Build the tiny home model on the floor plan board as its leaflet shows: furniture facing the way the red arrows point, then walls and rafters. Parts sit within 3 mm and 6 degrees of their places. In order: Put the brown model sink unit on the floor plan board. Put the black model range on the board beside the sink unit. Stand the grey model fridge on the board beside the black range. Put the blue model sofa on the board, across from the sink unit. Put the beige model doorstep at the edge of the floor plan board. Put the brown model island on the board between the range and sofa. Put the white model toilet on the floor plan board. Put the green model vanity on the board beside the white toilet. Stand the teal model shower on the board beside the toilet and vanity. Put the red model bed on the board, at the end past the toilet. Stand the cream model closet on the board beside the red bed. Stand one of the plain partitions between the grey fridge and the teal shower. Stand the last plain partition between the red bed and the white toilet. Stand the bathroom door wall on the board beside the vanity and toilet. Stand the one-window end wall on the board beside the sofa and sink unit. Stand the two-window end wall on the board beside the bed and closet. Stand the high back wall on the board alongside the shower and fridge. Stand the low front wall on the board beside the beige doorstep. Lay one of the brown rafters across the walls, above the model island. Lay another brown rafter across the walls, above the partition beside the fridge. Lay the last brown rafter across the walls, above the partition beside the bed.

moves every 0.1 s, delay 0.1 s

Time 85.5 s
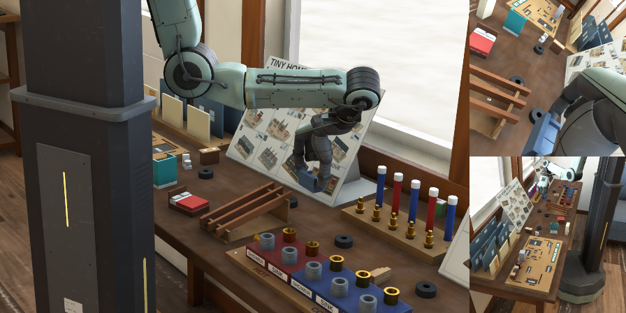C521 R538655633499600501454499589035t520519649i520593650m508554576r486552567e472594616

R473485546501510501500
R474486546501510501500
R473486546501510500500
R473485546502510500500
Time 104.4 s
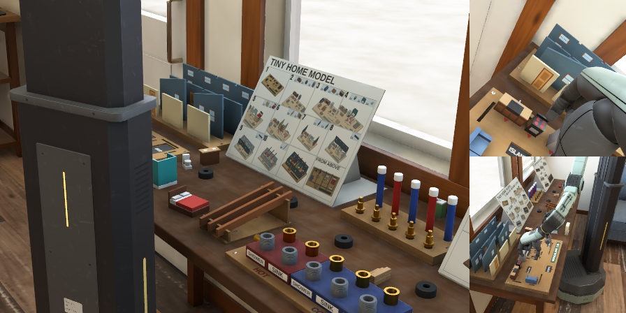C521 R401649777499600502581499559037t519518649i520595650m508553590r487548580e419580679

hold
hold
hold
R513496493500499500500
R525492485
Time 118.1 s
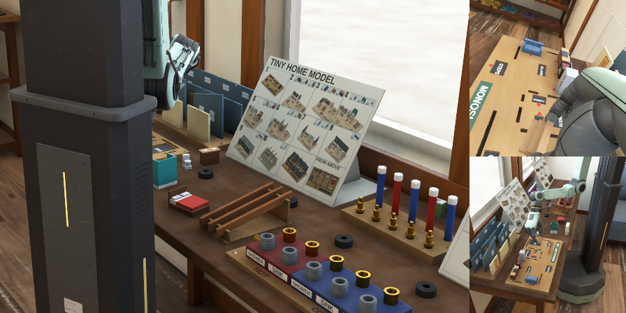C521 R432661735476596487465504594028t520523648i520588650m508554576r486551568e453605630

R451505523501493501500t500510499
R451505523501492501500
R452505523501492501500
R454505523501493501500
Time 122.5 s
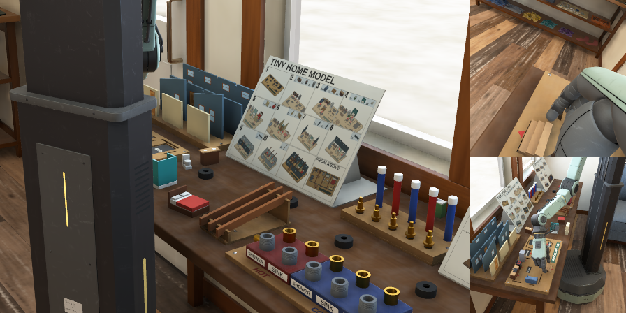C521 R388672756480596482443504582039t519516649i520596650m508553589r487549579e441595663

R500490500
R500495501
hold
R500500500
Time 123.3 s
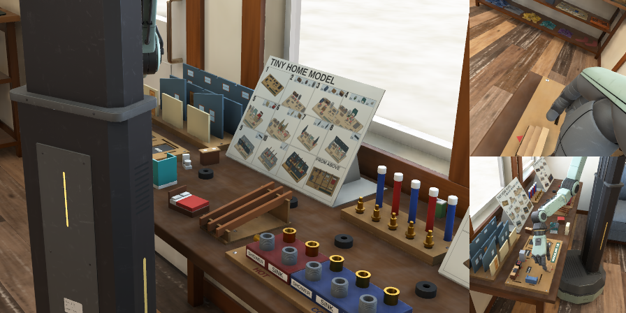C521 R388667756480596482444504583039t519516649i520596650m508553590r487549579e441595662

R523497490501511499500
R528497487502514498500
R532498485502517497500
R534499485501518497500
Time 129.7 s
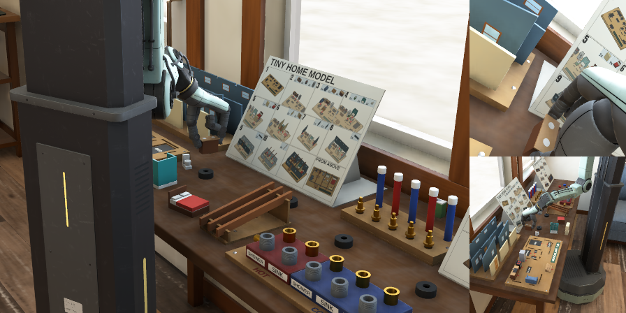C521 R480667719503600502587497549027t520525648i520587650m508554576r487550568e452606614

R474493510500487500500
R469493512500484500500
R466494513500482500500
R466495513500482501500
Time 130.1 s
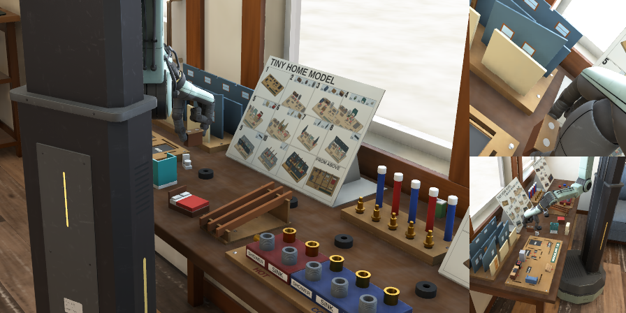C521 R468663723503600502575497566027t520525648i520587650m508554576r487551568e452606613

R466494514500482501500
R467495515500482501500
R467496516501482501500
R468496517500482501500
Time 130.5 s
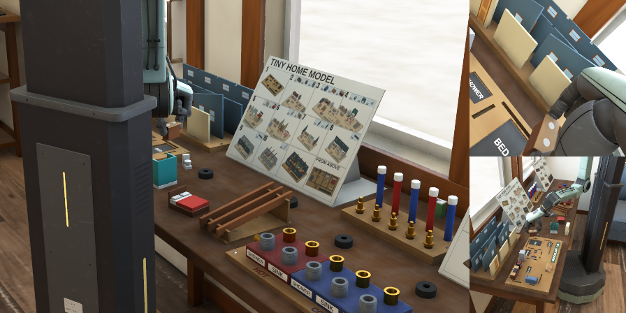C521 R453661730502600502554497584027t520525648i520587650m508554576r487551568e452606615

R469497518500482501500
R470498519501482501500
R471499520501481501500
R472499521500482501500
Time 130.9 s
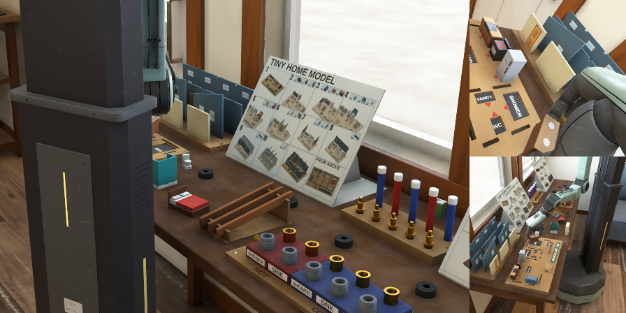C521 R439660738501600503529497596027t520525648i520587650m508554576r487551568e451606621

R473500522500482501500
R473501524500482501500
R474501525501482501500
R475502526501482501500
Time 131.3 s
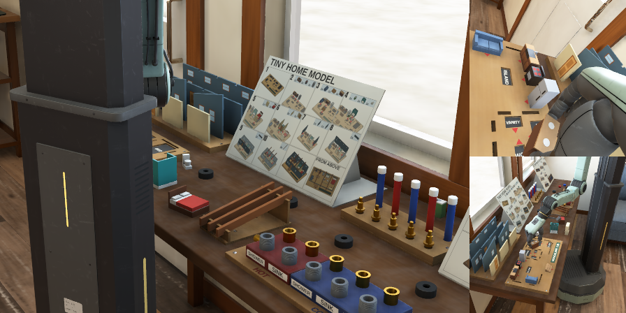C521 R426660748500600503501497600027t520525648i520587650m508554576r487551568e449605631

R476503527500482501500
R477503528500482501500
R478504529501482501500
R479504530501482501500
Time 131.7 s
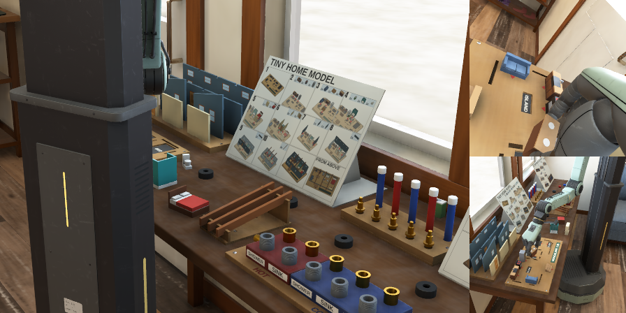C521 R415662760499600503473497596027t520525648i520587650m508554576r487551568e446602645

R479504530500482501500
R480505528500484501500
R483507524500486501500
R488510517501490501500
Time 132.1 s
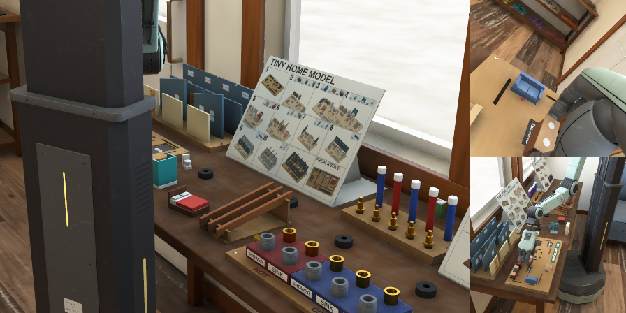C521 R406664773498600502449497586027t520525648i520587650m508554576r487551568e443595663

R494511510501494501500
R498507504
hold
hold
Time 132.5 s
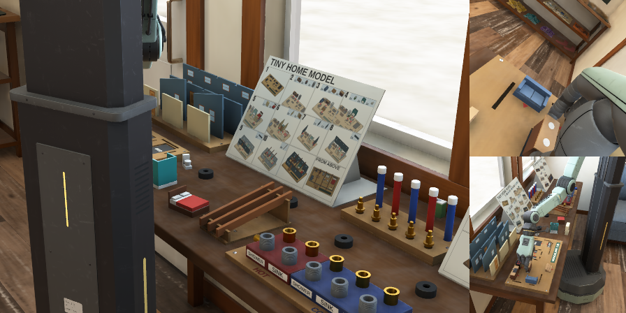C521 R403668777497600503442496582027t520525648i520587650m508554576r487551568e442590672

hold
R501502501494500503500
R502504502490500506500
R502504502493500504500
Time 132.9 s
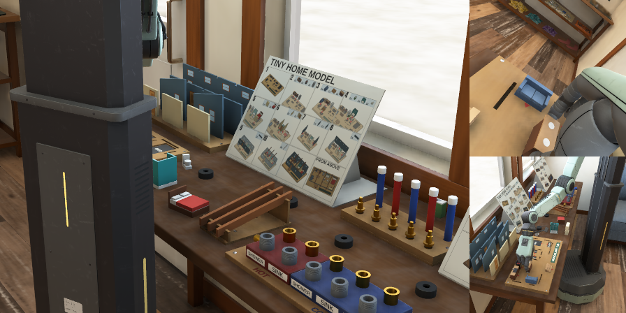C521 R403668777494600497443499582027t520525648i520587650m508554576r487551568e442589674

R502504501
R501502502
R501500504
R500501504501500500500
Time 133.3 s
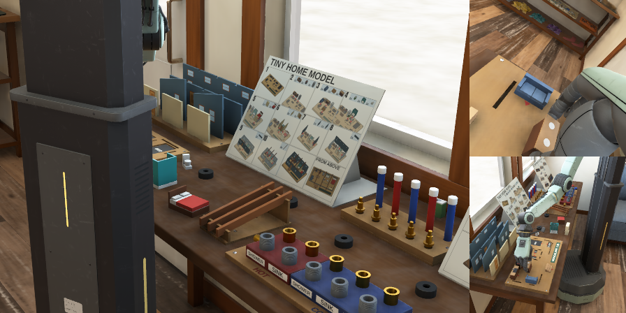C521 R404670778492599493443501582027t520525648i520587650m508554576r487551568e442585679

R500501502503500499500
R499502498507500497500
R497502495509500496500
R497502495507500497500
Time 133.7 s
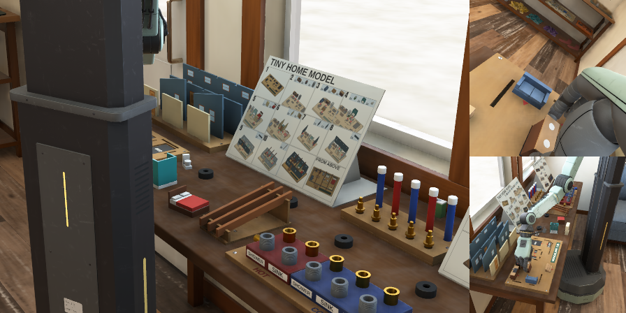C521 R404670778495600500442497582027t520524648i520586650m508554576r487551568e442587677

R499502496
hold
hold
hold
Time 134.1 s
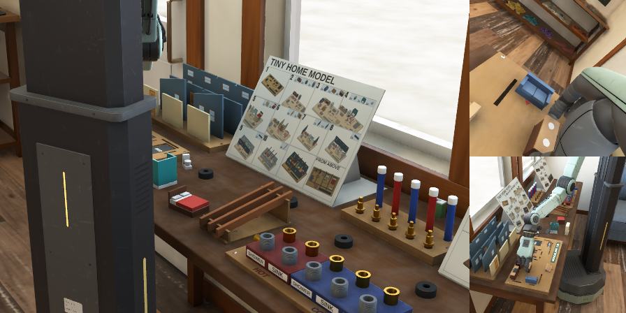C521 R403671777497600504442495582027t520524648i520586650m508554576r487551568e442590672

Rt500508499i500493498
Rt500503500i500498500
Rt500499500i501500500
Ri501500500
Rt500499500i501500500
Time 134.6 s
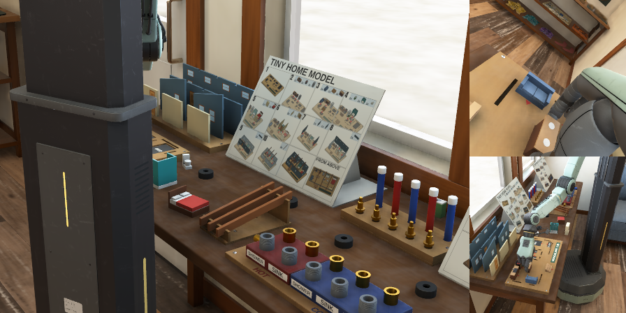C521 R403671777497600504442495582029t520523648i520588650m508554576r487551568e442590672

Rt500499500i500501500
Rt500497500i499503500
Rt500493500i499508500m500499504r500499503
Rt500492500i499509500m500499508r500498507
Rt500495500m500498509r500497508
Rm500500507r500498507
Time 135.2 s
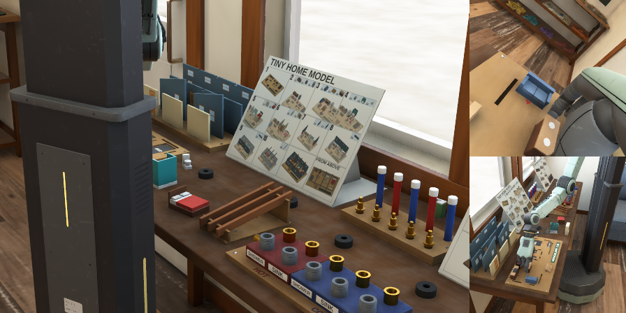C521 R403671777497600504442495582038t519517648i519595650m508553580r487550571e442590672

Rm500500505r500499505
R500499500
R500492500m500500502
R500485500r500500501
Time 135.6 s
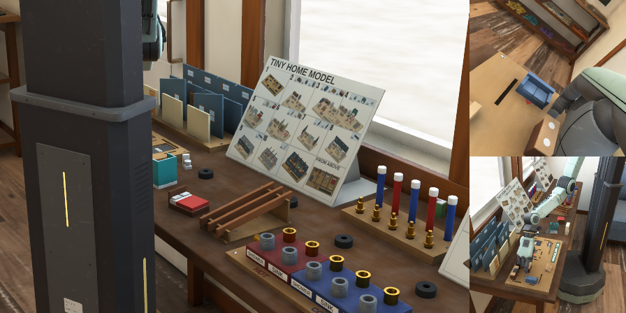C521 R403671777497600504442495582041t520515648i519598650m508552588r487548579e442590672

R500482500m500500501
R500483500
R500490500
R500497500
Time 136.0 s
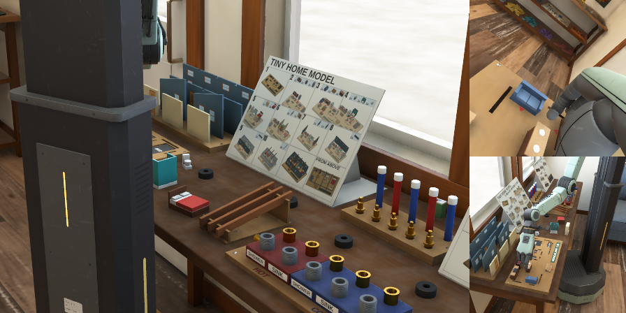C521 R403664777497600504442495582041t520515648i519598650m508552589r487548579e442591670

hold
hold
R502498496500502500500t500504500i500497500
R505496491500505499500t500507500i500493500
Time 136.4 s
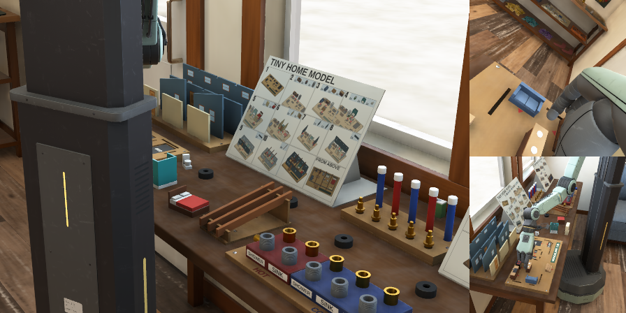C521 R403663777497600504443495582041t520515648i519598650m508552589r487548579e442592670

R508496484500510499500t500510500i500490500
R510498478501514498500t500511500i501489500
R512500474501516498500t500510500i501489500
R514501473501517498500t500507500i501494500
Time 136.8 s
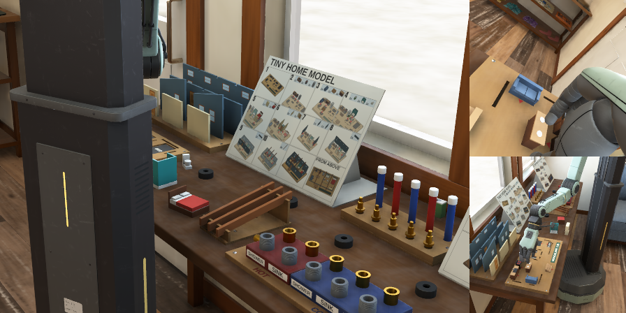C521 R407662769500600505457495590025t519526648i520587650m508552589r487548579e443597659

R514502473501517497500t500502500i500496500
R515502473501518496500t500502500
R516502474500518497500t500501500i500495499
R516502474500518497500t500499500i500499500
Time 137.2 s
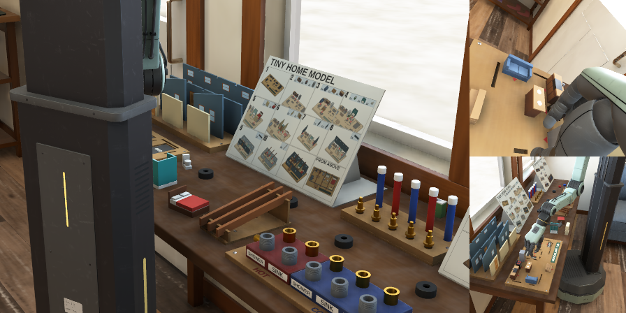C521 R414662757505600506483495598017t519530648i520581650m508552589r487548579e445602643

R517502475500518497500t500501500i500498500
R518502476499518497500i500501500
R518502477499518496500
R519502478499518496500
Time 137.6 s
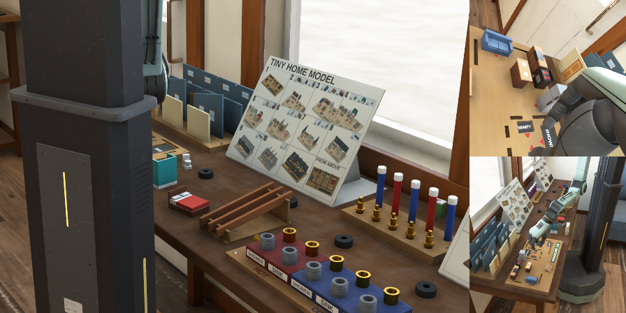C521 R422663746510599504510495599016t520531649i520580650m508552589r487548579e447605633

R520502479499518497500
R521502479498518497500
R521502479498518497500
R522502480498518497500
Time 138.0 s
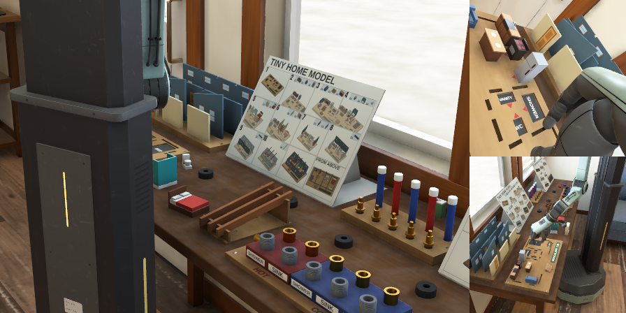C521 R431663736514599499537495593016t520531649i521580650m508552589r487548579e448605627

R523502481498518497500
R524502482498518497500
R525502483498518497500
R525502483497518497500
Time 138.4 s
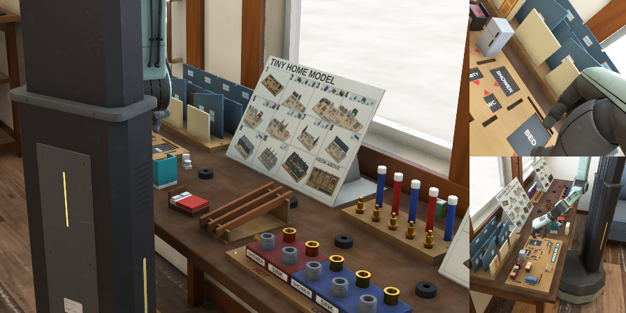C521 R441664727516598493561495579016t520531649i521580650m508552589r487548579e449606625

R526502483497518497500
R527502484497518498500
R528503485497518498500
R527503486497517498500
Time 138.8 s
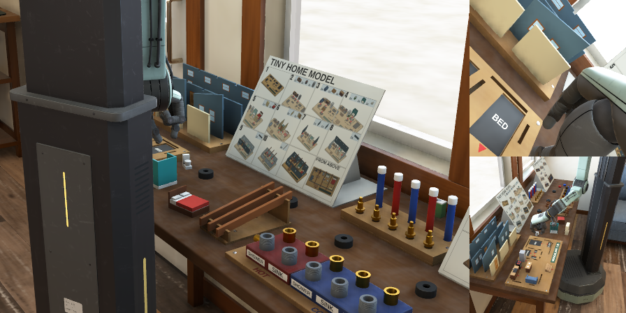C521 R453665720516598486580496560016t520531649i521580650m508552589r487548579e450606624

R525504487497516498500
R522506489497515498500
R516508492498511499500
R510509496499506499500
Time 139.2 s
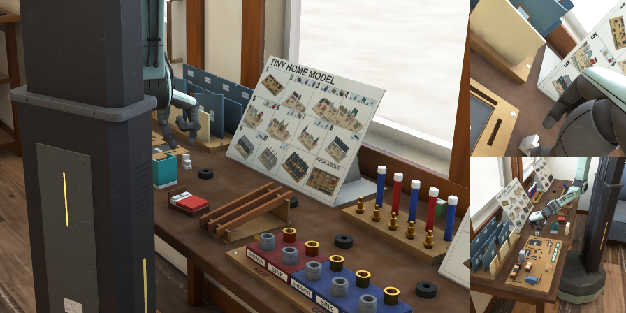C521 R463667714514597479592496539016t520531649i521580650m508552589r487548579e450605626

R505506498499503499500
hold
hold
R500507500
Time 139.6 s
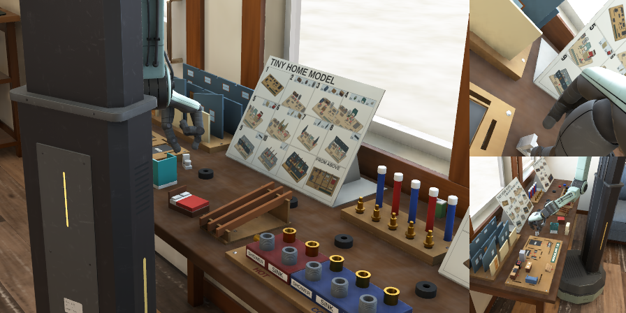C521 R465669713513596477593496536016t520531649i521580650m508552589r487548579e450605628

R500513500
R500515500
R500514500
R500509500
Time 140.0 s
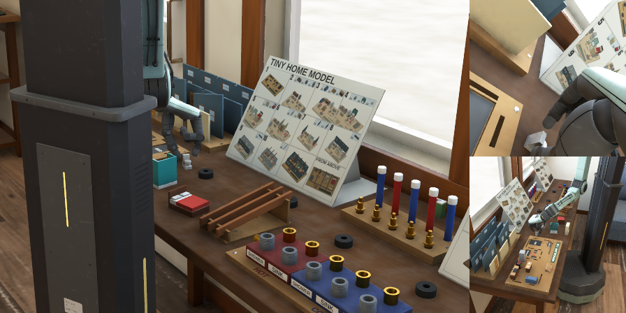C521 R465674713513596477593496536016t520531649i521580650m508552589r487548579e450605628

hold
hold
Rt500501500
Rt500504500i500496500
hold
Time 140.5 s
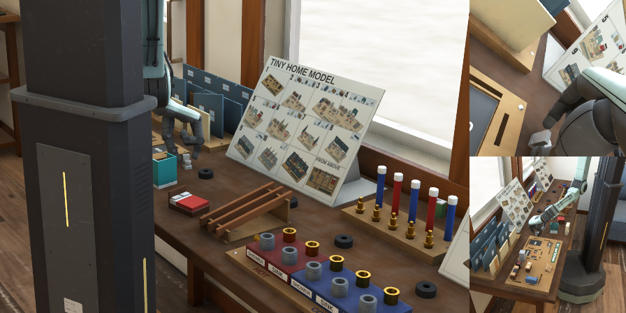C521 R465676713513596477593496536015t520532649i521580650m508552589r487548579e450605629

Rt500504500
Rt500504500i501496500
hold
Rt499504500i500496500
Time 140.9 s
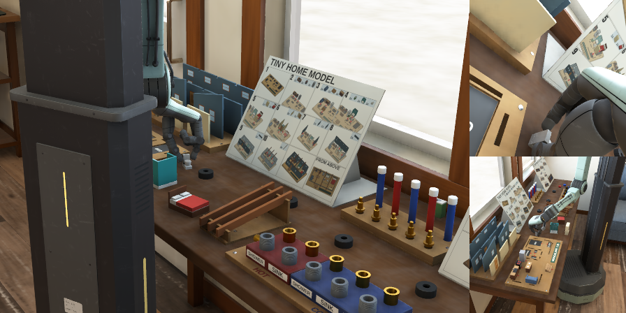C521 R465676713513596477593496536009t520536649i521576650m508552589r487548579e450605629

Rt500504500i500496500
Rt500499500i500498500
Rt501503499i501497499
Rt501507498i501494498m500500497r500501497
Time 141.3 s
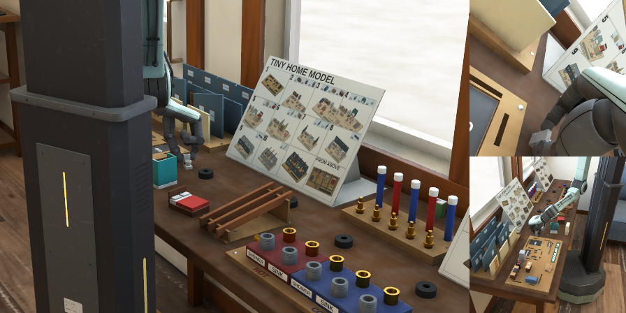C521 R465676713513596477593496536006t519538649i521573650m508552589r487548579e450605629

Rt501511497i501492497m500500496r500500496
R500499500
R500493500i501491497m500500496r500500497
R500487500m500500496r500500497
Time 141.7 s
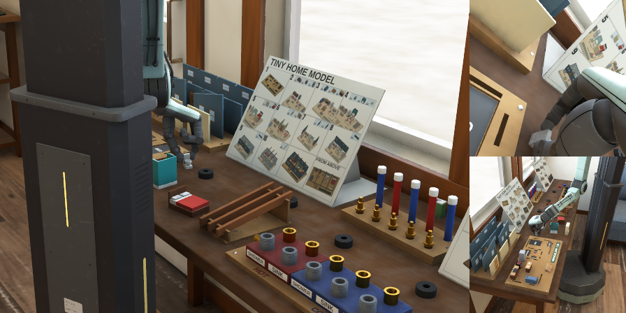C521 R465676713513596477593496536004t519540648i521572650m508552586r487548576e450605629

R500484500m500500496r500500497
R500486499m500500496r500501497
R500492499m500500496r500501497
R500497500
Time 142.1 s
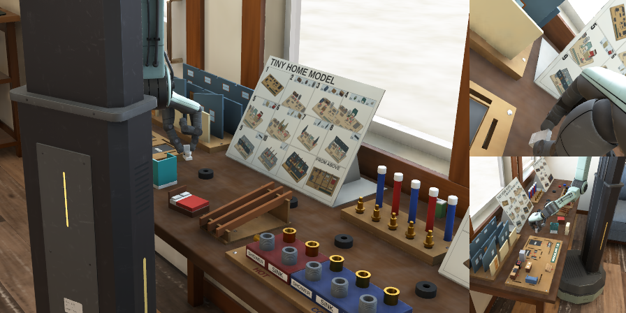C521 R465669713513597478593496536004t519540648i521572649m508553581r487549572e450605627

Rm500500497r500501497
hold
Rm500501498r500501498
R499499501500498500500
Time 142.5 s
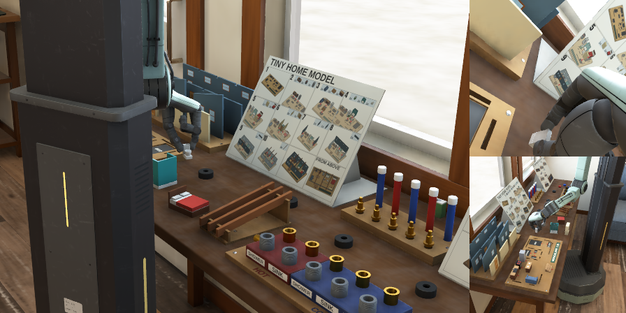C521 R465669713513596477593496536004t519540648i521572649m508553577r487550569e450605628

R498498502500494500500m500501499r500502499
R496497503500489500500
R494497503500486500500
R493498504500483500500
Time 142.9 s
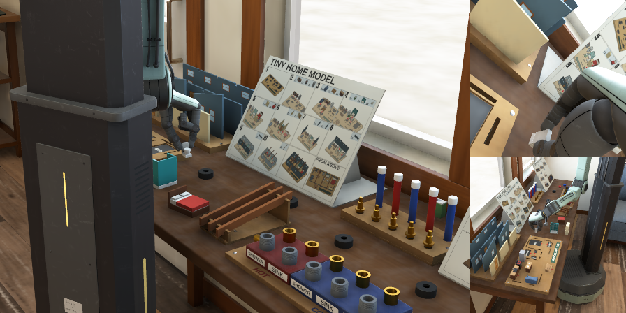C521 R464668714516596479588496547004t519540648i521572649m508554576r487552567e450606625

R492499505500482500500
R492499505500481501500
R493499505501481501500
R493499505501481500500
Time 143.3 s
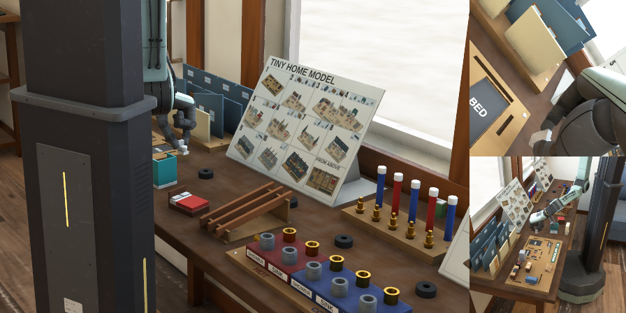C521 R461667716521596483574496567004t519540648i521572649m508554576r487552567e452606619

R493500504500482500500
R493499504500482501500
R493499504501481501500
R493499505501481500500
